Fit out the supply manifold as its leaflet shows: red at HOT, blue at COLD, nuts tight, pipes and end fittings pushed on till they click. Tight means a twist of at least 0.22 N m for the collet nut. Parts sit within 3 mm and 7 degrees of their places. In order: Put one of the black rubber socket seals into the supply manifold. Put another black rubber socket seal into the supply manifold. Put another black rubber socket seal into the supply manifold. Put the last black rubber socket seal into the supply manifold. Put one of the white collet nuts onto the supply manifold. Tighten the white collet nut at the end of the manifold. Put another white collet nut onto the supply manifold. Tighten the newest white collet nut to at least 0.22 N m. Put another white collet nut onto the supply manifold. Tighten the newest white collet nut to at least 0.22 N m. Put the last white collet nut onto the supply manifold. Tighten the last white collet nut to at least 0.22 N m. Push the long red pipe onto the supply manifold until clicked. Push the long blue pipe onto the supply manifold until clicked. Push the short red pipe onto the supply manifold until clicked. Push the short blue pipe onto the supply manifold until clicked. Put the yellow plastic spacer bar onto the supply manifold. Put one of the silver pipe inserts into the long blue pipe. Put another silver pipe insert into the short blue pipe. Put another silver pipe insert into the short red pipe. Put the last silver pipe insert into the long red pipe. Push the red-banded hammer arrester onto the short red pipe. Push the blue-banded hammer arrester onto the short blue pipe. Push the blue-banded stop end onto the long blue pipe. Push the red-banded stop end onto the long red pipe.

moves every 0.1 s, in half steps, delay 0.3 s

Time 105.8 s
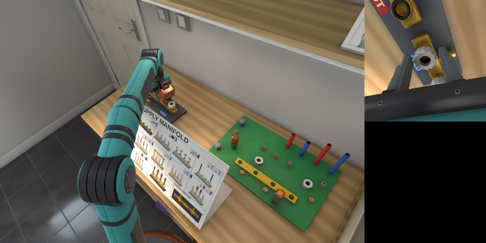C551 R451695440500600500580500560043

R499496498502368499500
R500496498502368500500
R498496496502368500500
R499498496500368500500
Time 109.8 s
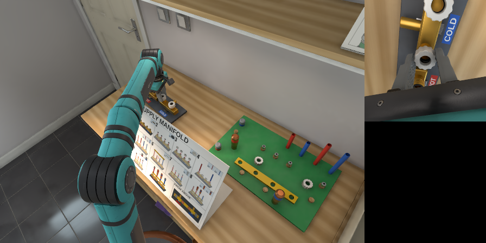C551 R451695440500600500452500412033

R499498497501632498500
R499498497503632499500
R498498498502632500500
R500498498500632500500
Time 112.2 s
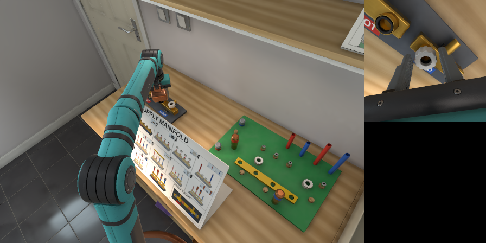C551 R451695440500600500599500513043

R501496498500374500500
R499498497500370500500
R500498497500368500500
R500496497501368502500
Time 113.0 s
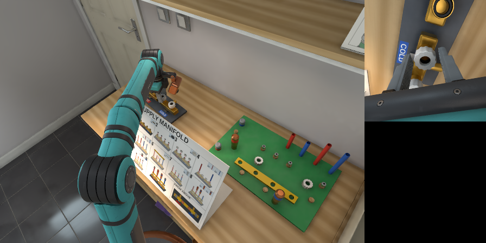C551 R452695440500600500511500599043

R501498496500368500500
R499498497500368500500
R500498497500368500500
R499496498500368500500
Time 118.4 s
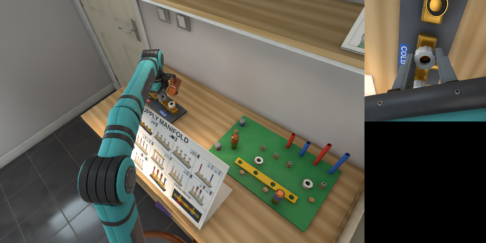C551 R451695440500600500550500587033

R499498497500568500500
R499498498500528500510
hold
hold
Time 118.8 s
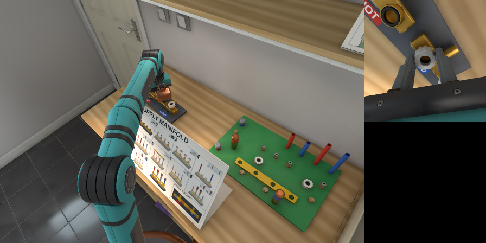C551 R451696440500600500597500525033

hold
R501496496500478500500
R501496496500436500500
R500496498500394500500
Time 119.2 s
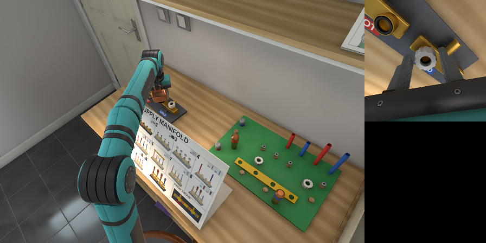C551 R451696440500600500599500513043

R501496498501370498500
R499498497501364498500
R500496497501364498500
R500496497500366500500
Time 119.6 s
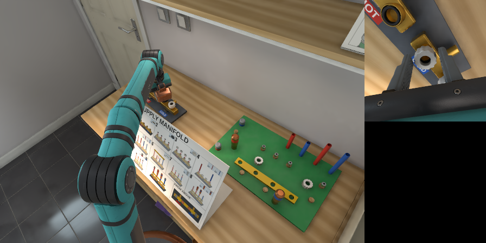C551 R451696440500600500585501552043

R499496498500366500500
R499498498500364500500
R500498496500364500500
R501496496500364500500
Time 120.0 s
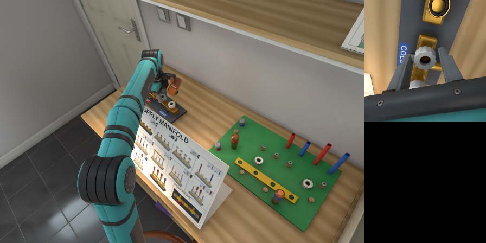C551 R451696440500600500528500596043

R499496496502366501500
R499496497502366501500
R500496497501366501500
R501496497500364500500
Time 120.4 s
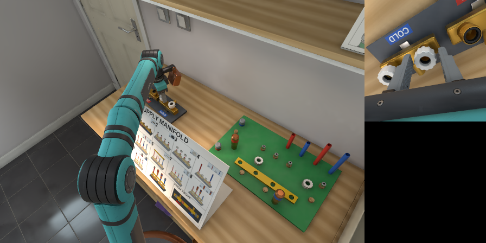C551 R451696440500600499448501585043

R499498498500364500500
R500498498500364500500
R500498498500366500500
R500496498500366500500
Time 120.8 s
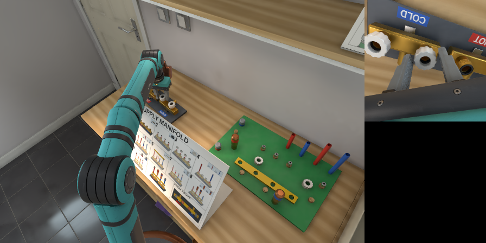C551 R451696440500600500400500508043

R499496497500366500500
R500496497500364500500
R500496497500364500500
R501496497500364500500
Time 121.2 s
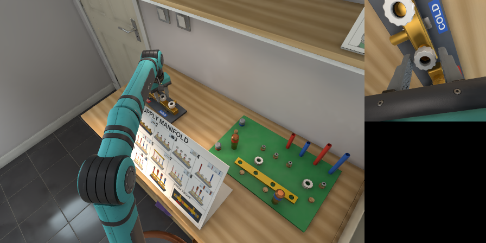C551 R451696440500600500427500432043

R499496498500382500500
R500498498500426500500
R500498498500468500481
hold
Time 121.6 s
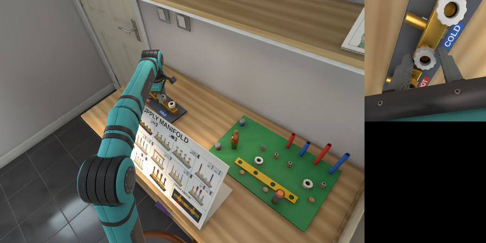C551 R451696440500600500492500400043

hold
hold
hold
hold
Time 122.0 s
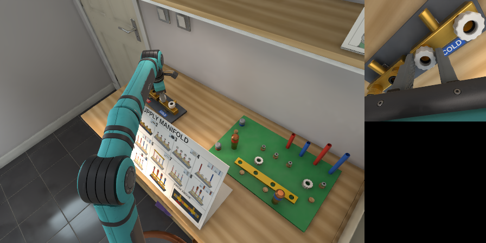C551 R451696440500600500525500403033

R499496498500546500500
R499496498500590500500
R498496498500624500500
R500496498500628500500
R500496498500630500500
R499496498501630502500
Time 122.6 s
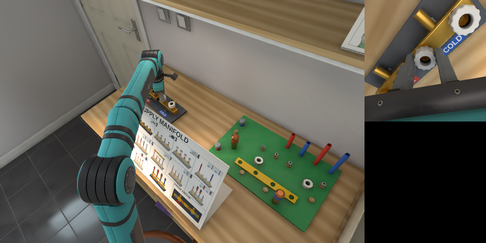C551 R451696440500600500501500400033

R501496497501632502500
R500496497501632501500
R499496497500632500500
R499496497500630500500
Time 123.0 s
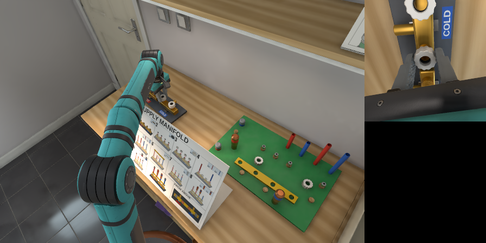C551 R451696440500600500423500437033

R498496498500630500500
R500496498500632500500
R499496496500634500500
R500498496500634500500
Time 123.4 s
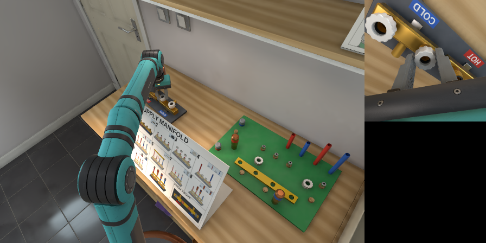C551 R451696440500600500400500502033

R500498497500632500500
R500498497500632500500
R499498497500620500500
R499498497500580500500
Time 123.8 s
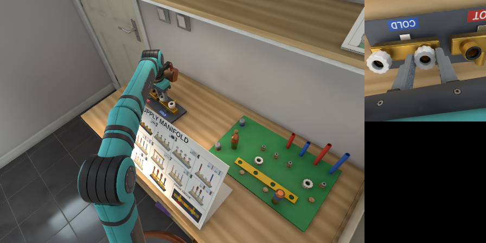C551 R451696440500600500432500573034

hold
hold
hold
R500498498500500500511
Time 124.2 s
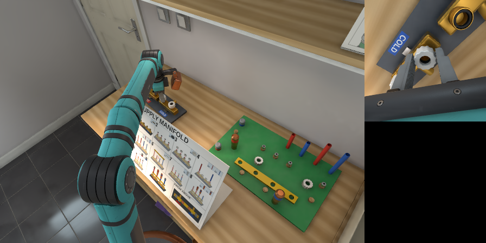C551 R452696440500600500496500600034

hold
hold
hold
hold
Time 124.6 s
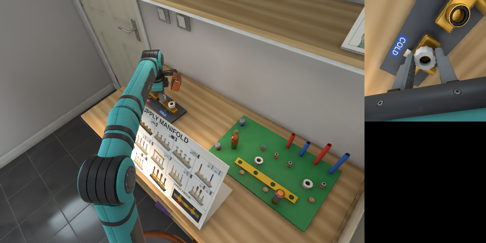C551 R451696440500600500500500600039

hold
R500474496
R502454496
R506446492
R516458488
R542474472
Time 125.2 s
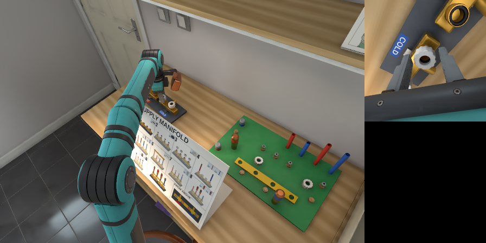C551 R451694440500600500500500600044

R568484456
R594490438
R604492430
R612494428
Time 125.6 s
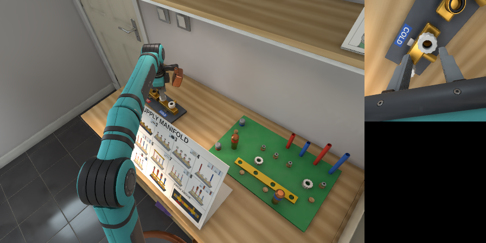C551 R458688436500600500500500600044

R612492428
R614494428
R614492426
R614494426
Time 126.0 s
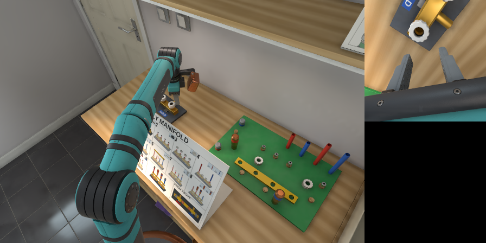C551 R474687425499600500500500600044

R612492426
R612492426
R612492428
R614494428
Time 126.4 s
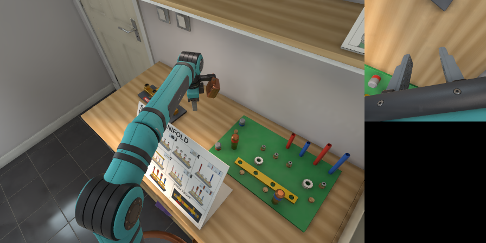C551 R497686411499600500500500600044

R614494428
R614494426
R614492426
R612494426
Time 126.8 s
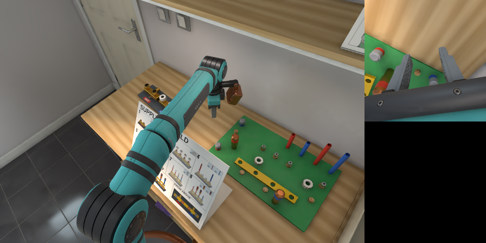C551 R517685399499600500500500600044

R612494428500494498500
R608494430500474498500
R602494435500452498500
R589494442500434498500
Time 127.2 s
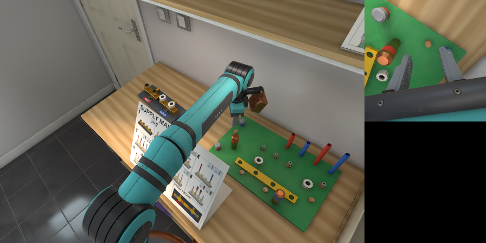C551 R537685386499600500499500600044

R577494452500426498500
R568496457499422498500
R565496458499422497500
R563496456500422500500
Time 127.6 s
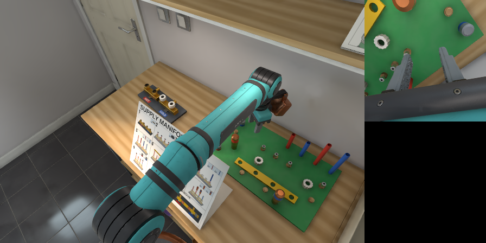C551 R553684377500600501471499596044

R562494455500422500500
R564496455500420500500
R562498452499420499500
R561498451500422500500
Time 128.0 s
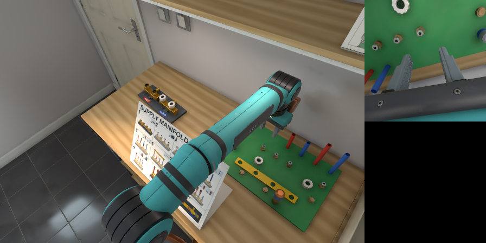C551 R564684369500600500430500571044

R557496450500422500500
R555498447500422500500
R552498444500420498500
R547500440500422498500
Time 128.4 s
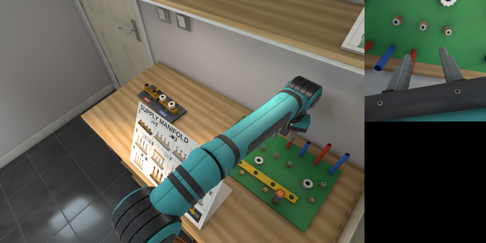C551 R576684361500600500405500530044

R542500436500422498500
R536504424500424500500
R530508413500428500500
R523518402500446500500
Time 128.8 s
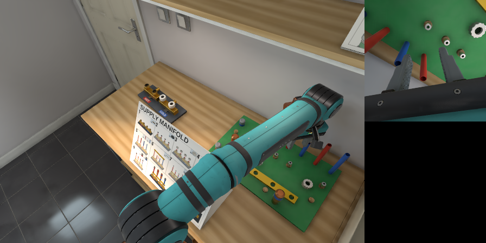C551 R585684351500600500402500482044

R516532400498466499500
R511552415
R506568439
R503564465
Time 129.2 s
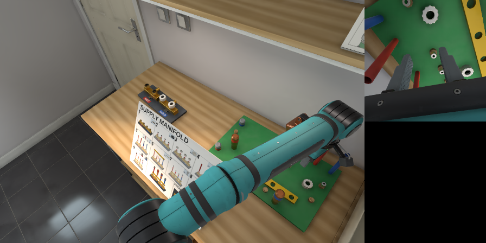C551 R590686336500600501417500444044

R500548483500500500500
R498524493
hold
hold
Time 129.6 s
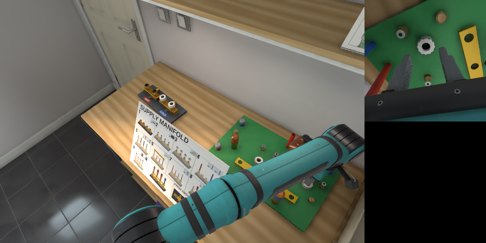C551 R592698325500600500419500441044

hold
R497498500
hold
R496498502
R495498504
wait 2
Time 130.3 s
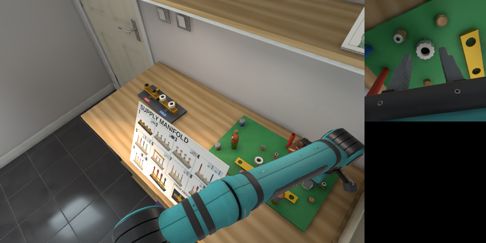C551 R592700325500600500419500441044

hold
R498514499
R497530500
R499542502
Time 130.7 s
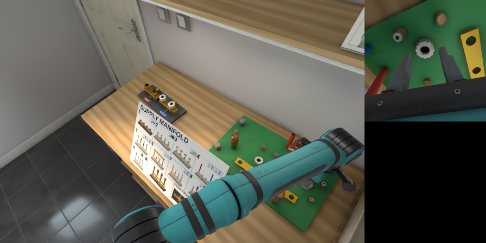C551 R592700325500600500419500441044

R499538502
R498528499
R498516499
hold
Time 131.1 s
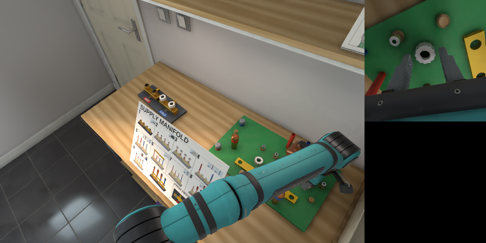C551 R592705325500600500419500441044

hold
R497498500500500500495
hold
R497498500500500500486
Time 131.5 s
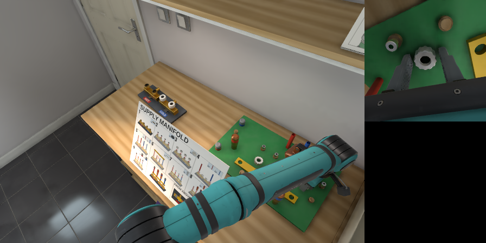C551 R592709325500600500419500441044

hold
hold
hold
hold
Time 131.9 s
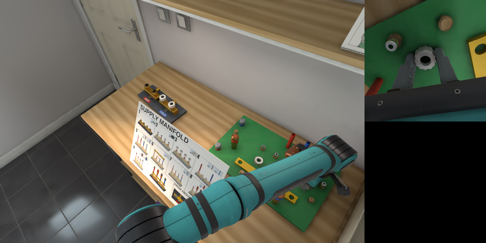C551 R592709325500600500419500441033

R498498499500500500490
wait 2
R497474500
R493448502
R485424511501496498500
R472418522500492500500
R456422537498486499500
R438432548498482499500
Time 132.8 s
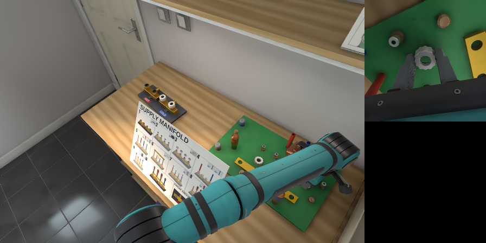C551 R591702326500600500419500441033

R422446563500474500500
R412456573500468500500
R407470578501460501500
R404480580501454501500
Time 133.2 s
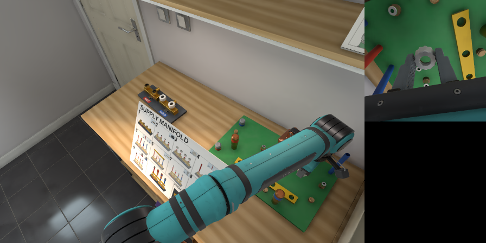C551 R583691332500600500425500434033

R404484578501450502500
R401486578500450500500
R402488578500450500500
R401488579501450502500
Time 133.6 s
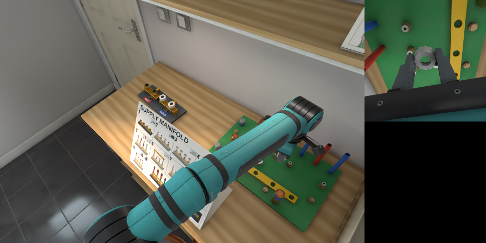C551 R567686346500600500444500417033

R403488579501448502500
R404488579501448502500
R405488580500448502500
R404488579502448502500
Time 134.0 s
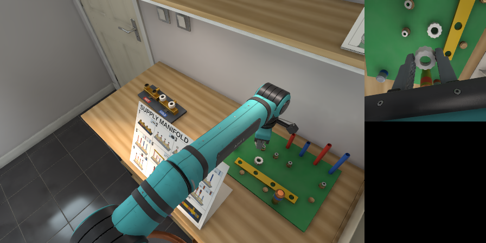C551 R550684360501600500471500404033

R404488579502448502500
R405490579502450500500
R404490579500450500500
R403490578500450500500
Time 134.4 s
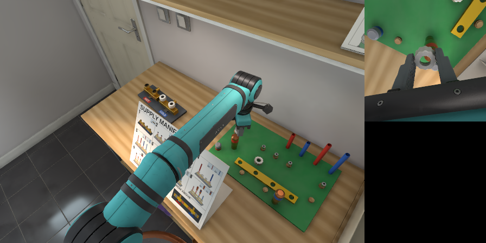C551 R533682374500600500503500400033

R404490578500448502500
R404490577501448503500
R404492577501448503500
R403494576502448501500
